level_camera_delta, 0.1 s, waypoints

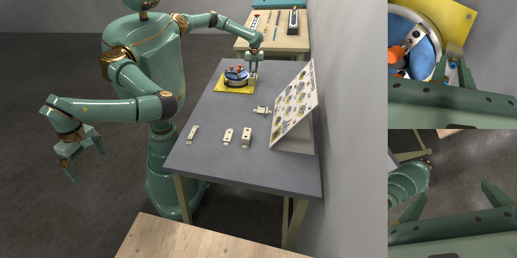R -383 531 514, 0 100 0, -44 0 -90, 110. L 311 715 1428, 0 100 1, 98 0 -20, 24. Base. Camera 805, -6 63 77, 100 10 0

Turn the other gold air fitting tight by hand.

R500500500 L500500500499466499500 B500500500
